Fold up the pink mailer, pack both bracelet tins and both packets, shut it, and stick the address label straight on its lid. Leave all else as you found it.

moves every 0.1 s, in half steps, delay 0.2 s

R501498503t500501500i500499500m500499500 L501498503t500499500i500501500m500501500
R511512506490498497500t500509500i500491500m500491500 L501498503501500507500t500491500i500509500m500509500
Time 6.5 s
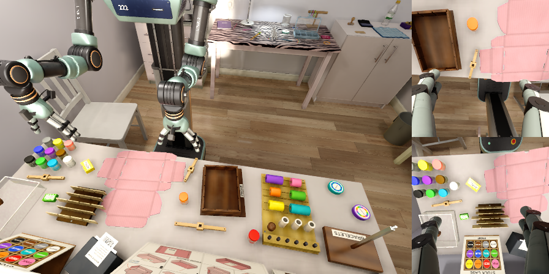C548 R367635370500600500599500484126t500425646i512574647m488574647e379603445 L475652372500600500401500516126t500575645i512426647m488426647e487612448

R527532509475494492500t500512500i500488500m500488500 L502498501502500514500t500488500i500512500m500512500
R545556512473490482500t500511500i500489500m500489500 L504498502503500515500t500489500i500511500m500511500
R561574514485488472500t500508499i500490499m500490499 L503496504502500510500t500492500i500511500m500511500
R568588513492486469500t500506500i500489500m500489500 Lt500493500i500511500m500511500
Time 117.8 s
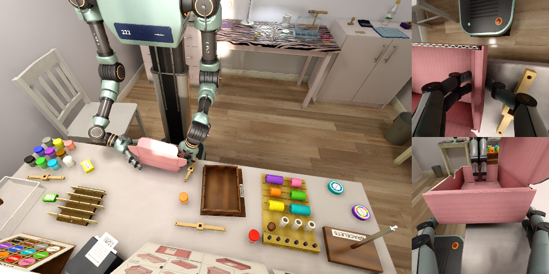C548 R427702398589544485483500401126t500422643i512578644m488578644e385635474 L473703389461592508590540481017t500514643i512480646m488480646e509635462

Lt500484493i500516494m500516494
L499500502
Lt500483493i500517494m500516494
L499498502501500498500
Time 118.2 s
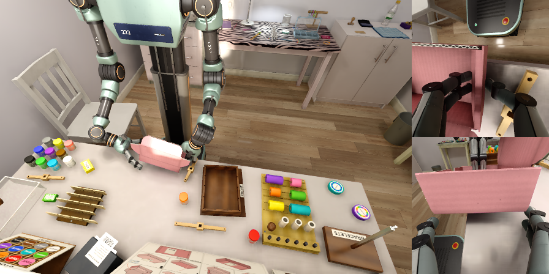C548 R427702398589544485483500401126t500422643i512578644m488578644e385635474 L473703389457590509588544481016t500514643i512480646m488481646e511634461

L497498501498500490500
L496498503496500482500
L496498503494500477500
L496498503494500477500
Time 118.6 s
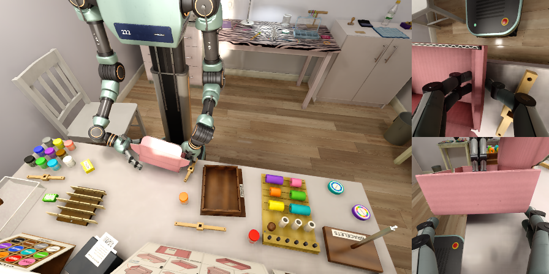C548 R427702398589544485483500401126t500422643i512578644m488578644e385635474 L473703389461592508590540481016t500513644i512480646m488480646e507635462

L496498503496500478500
L496498503497500480500
hold
hold
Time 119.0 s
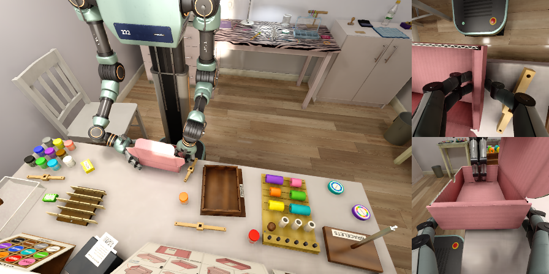C548 R427702398589544485483500401126t500422643i512578644m488578644e385635474 L473703389476597505595524480014t500512644i512482646m488482646e498635464

Lt500484493i500517494m500516494
L502498501500500500500
hold
L499498502
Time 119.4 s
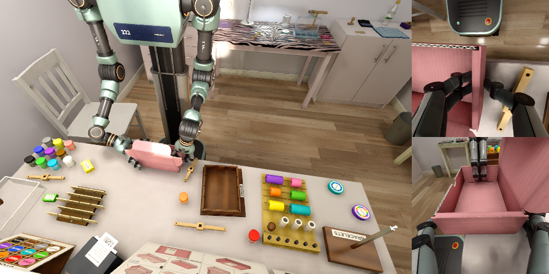C548 R427702398589544485483500401126t500422643i512578644m488578644e385635474 L473703389479598504596521480011t500511643i512483646m488483646e498635465

Lt500484493i500515494m500515494
hold
hold
hold
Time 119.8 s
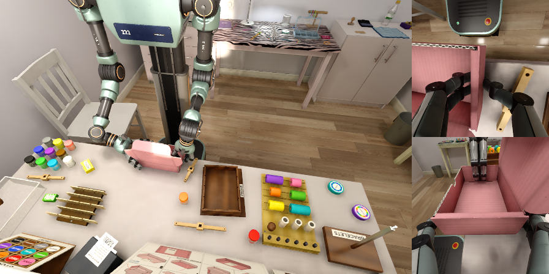C548 R427702398589544485483500401126t500422643i512578644m488578644e385635474 L473703389480598504596521480008t500510643i512485645m488485645e497635465

Lt500485493i500514494m500513495
hold
Rt500509502i500492502m500494502
Rt500512502i500488502m500490502
